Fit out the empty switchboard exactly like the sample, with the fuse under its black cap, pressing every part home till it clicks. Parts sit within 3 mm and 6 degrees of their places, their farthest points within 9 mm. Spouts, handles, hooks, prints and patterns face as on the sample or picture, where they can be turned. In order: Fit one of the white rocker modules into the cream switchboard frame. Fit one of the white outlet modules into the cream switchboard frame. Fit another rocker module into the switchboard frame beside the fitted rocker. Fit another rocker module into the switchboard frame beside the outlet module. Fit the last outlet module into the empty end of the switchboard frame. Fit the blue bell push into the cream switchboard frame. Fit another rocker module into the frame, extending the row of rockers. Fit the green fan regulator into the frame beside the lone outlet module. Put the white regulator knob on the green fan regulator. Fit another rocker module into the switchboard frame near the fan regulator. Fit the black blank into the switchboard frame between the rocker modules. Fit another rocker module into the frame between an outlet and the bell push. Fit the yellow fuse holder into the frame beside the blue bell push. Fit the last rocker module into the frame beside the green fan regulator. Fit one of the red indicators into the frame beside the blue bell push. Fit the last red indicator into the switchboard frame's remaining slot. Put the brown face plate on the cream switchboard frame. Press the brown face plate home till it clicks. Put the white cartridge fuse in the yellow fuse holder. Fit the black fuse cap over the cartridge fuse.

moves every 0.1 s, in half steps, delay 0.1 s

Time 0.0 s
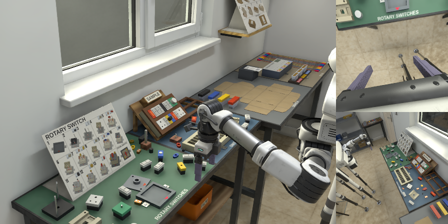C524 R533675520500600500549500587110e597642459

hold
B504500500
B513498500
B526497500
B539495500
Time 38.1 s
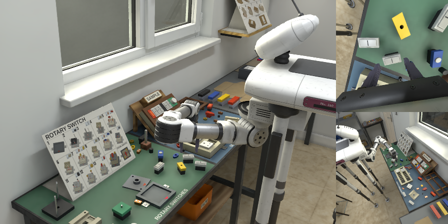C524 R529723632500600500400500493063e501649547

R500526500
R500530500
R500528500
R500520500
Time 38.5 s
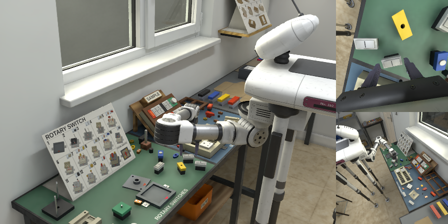C524 R529728632500600500400500493063e500652547

R500510500
R500504500
hold
R500500500498500501460
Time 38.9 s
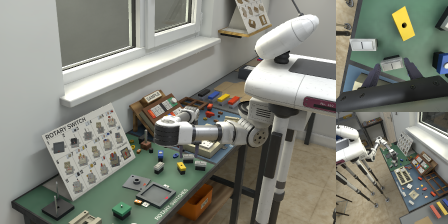C524 R529731632500600500400500493063e500653548

R500500500498500501460
R500500500500500500460
hold
R500500500500500500490
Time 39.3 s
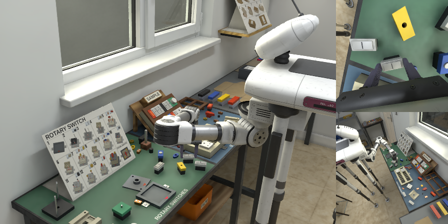C524 R529731632500600500400500493057e499653548

R500500500500500500490
R500498500500500500490
R500490500
R500478500
R501460502
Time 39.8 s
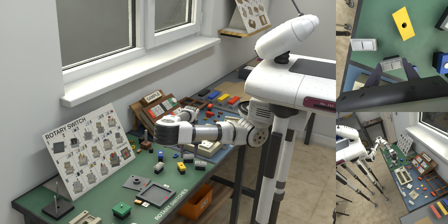C524 R529731632500600500400500493054e500653548

R506442506500502500500
R520430521500512500500
R535430539500524500500
R548448553499532498500e485484572
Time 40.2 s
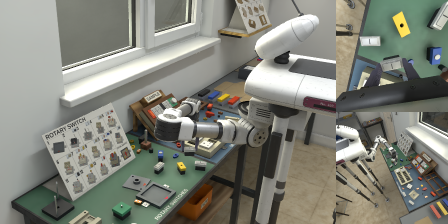C524 R530721633500600500400500495054e500647549

R555470560499534498500e482496587
R559488563500536500500
R559496563500538500500
R558500561502536499500
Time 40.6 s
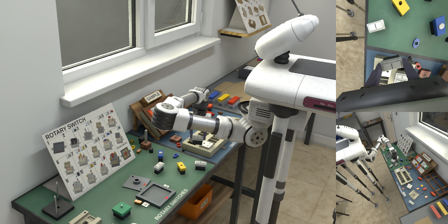C524 R542711646500600500402500521054e497644567

R554502559502534499500
R547504551502530499500
R539506542500526500500
R532510534500522500500
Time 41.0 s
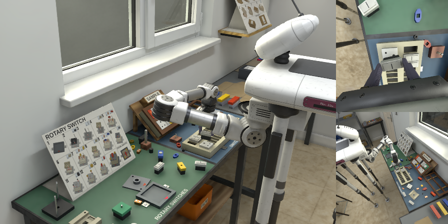C524 R554712658500600500411500545054e498645586

R526514528500518500500
R516520519
R506520506
R500512500502500499500
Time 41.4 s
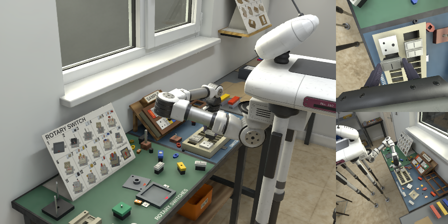C524 R559714663500600500417500556054e499646596

hold
hold
R500500500
hold
hold
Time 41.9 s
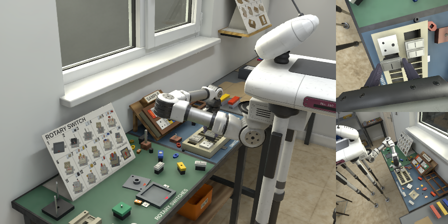C524 R559716664501600500417500556054e499647596

R500506500
R500512500
R500518500
R500520500
R500520500
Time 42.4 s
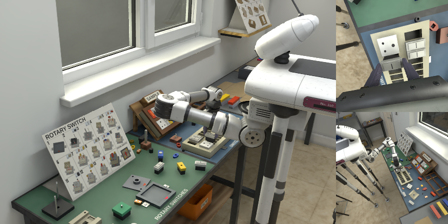C524 R559719664501600500417500556054e499648596

R500520500
R500520500
R500520500
R500522500
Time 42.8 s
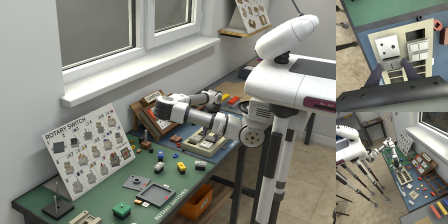C524 R559723664501600500417500556054e498651597

R500522500
R500524500
R500526500
R500532500
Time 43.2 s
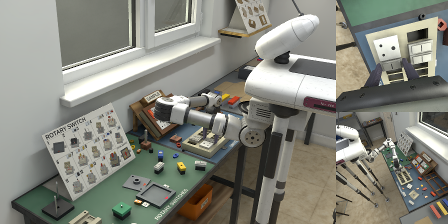C524 R559726664500600500417500556054e498652597

R500530500
R500530500
hold
hold
R500516500
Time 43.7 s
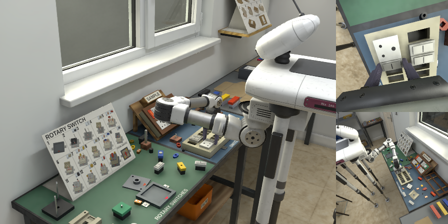C524 R559727664500600500417500556054e498653598

R500504500499500498510
R500502500499500498509
hold
hold
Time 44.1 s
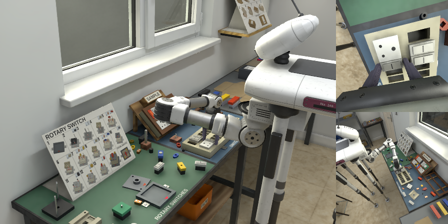C524 R559728664500600500417500556064e498652598

R500496500
R500488500
R502478503
R507462515500498500500
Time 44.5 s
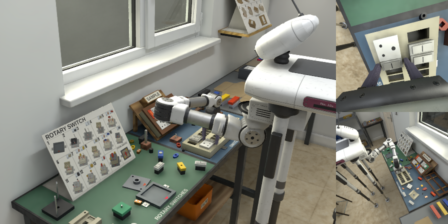C524 R559726664500600500417500556063e498652598

R513452529500492500500
R526456559500484500500
R539470584500476500500
R545486599500472500500e541504599
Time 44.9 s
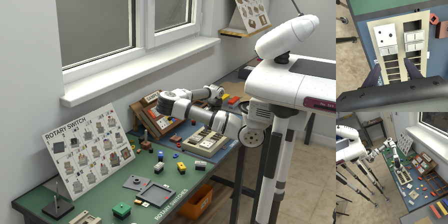C524 R563717673501600500413500549063e501648604

R546496601500472500500
R547500602500472500500
R547500602501472502500
R546502601503472501500
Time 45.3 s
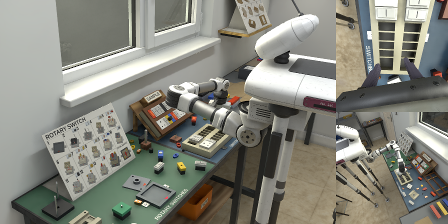C524 R572716691501600499405501532063e511649624

R543504598503472501500
R538508587502476499500
R532512572502480499500
R524520556501484502500
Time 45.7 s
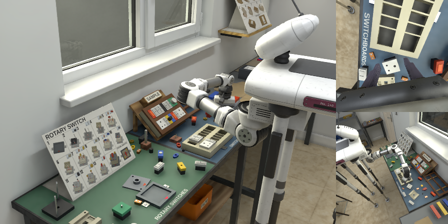C524 R583717713501600500401501511063e524650641

R517526541501488502500
R510528524
R503524510
R500516500
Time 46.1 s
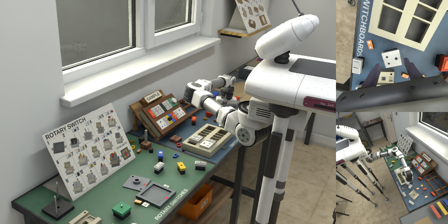C524 R586722721500600500400500504063e532653647

R500506500
hold
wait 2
R500508500
R500518500
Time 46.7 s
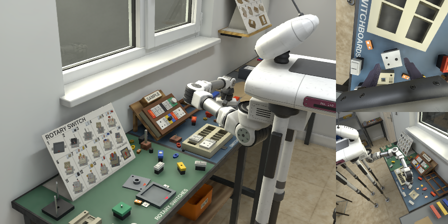C524 R586723721500600500400500505063e532654648

R500528500
R500530500
R500528500
R500522500
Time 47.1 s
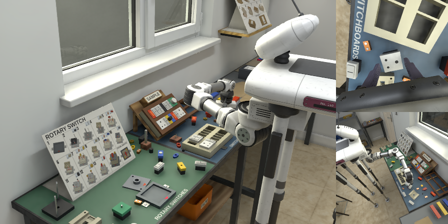C524 R586728721500600500400500505063e532657648

R500512500
hold
hold
R500500500500500500460
R500500500500500500460
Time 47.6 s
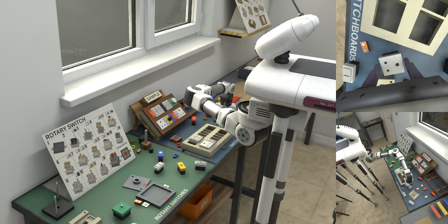C524 R586731721500600500400500505063e532658648

R500500500500500500460
hold
R500500500500500500460
R500500500500500500490
R500494500500500500490
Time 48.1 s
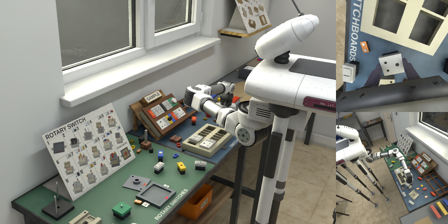C524 R586731721500600500400500505054e532658648

R500486500500500500490
R500470500
R499450498
R497436488500508500500
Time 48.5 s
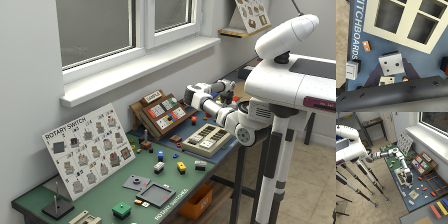C524 R586727721500600500400500505054e532657648

R494432466500520500500
R489444451500530500500
R488466444500534500500
R488486442499536498500
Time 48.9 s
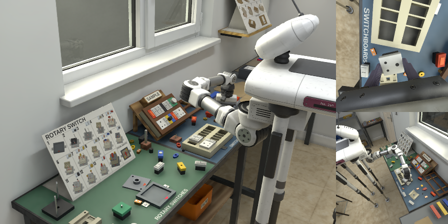C524 R584714713500600501402500520054e528650643

R489496439497536499500
R489500443498534501500
R490500452500530500500
R492502460500526500500
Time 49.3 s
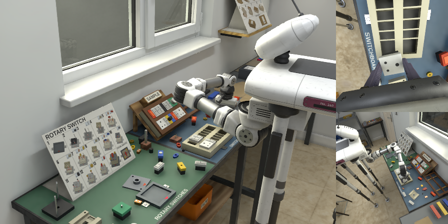C524 R582714701500600500410500544054e520648636

R494504466499520498500
R495510475497514499500
R497516488
R498516497500502500500
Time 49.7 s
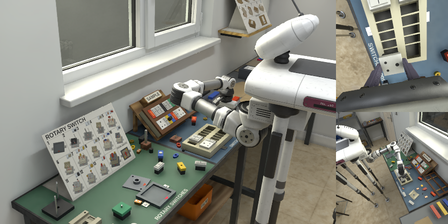C524 R580715695501600500417501556054e516648631

hold
hold
hold
hold
R500506500501500502500
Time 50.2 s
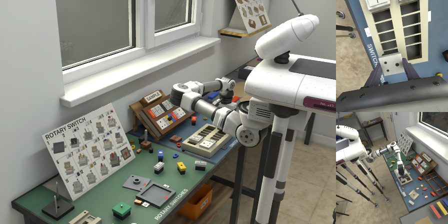C524 R580716695501600500417501556054e515649631

R501512502
R501518502
R500520500
R500522500
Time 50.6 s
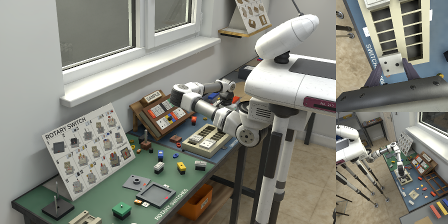C524 R580719695500600500417500556054e516650631

R500522500
R500522500
R500522500
R500522500
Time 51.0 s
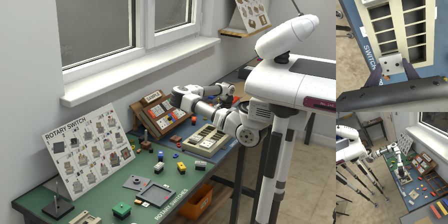C524 R580723695500600500417500556054e516653632

R500520500
R500520500
R500522500
R498526501
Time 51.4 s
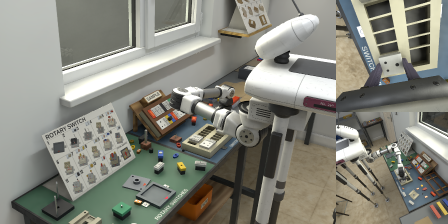C524 R580728695500600500417500556054e516655632

R498534501
R498536501
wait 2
R498522501
R498510501
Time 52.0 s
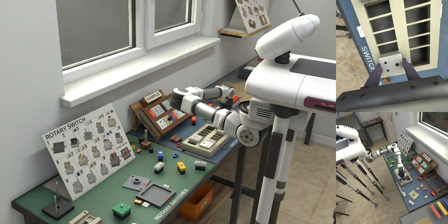C524 R580728695500600500417500556054e516655632

R498502501
R500496500
hold
hold
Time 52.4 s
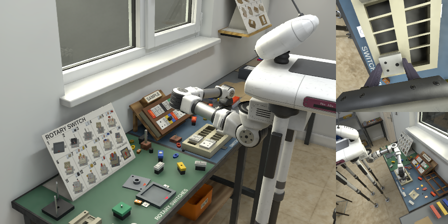C524 R580728695500600500417500556054e516655632

hold
R500496500500500500510
R498496501500500500509
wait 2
R500498500
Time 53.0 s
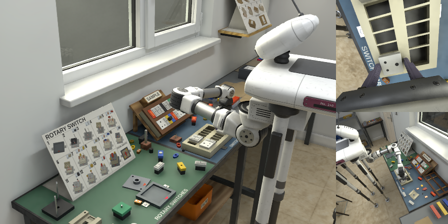C524 R580727695500600500417500556063e515654632

hold
R502494499
R502486499
R496468498500502500500
R489448493500504500500e491482485
